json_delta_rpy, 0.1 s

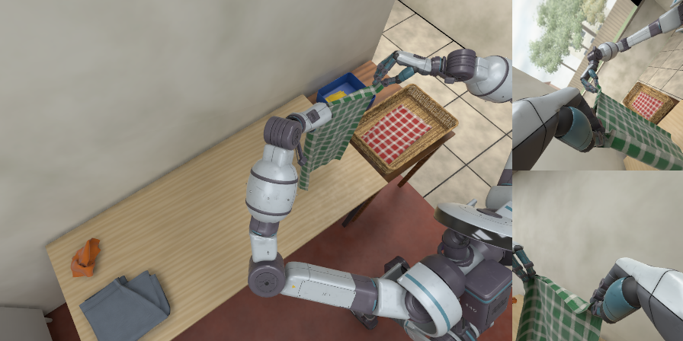R 706 -158 586, 28 63 -73, 87 15 47, 0, tips 21 48 153, 31 62 155, 6 59 154. L 709 140 592, 40 -32 -86, 9 95 -31, 0, tips 21 -46 155, 30 -64 155, 9 -63 155. Base. Camera 291 626 1500, 37 -22 -90, -57 -82 -4

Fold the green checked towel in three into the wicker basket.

{"right": {"position": {"x": -2.7, "y": 0.5, "z": -0.2}}, "left": {"position": {"x": -3.7, "y": 0.1, "z": -0.3}, "rotation": {"roll": 0.3, "pitch": 0.4, "yaw": -1.6}}}
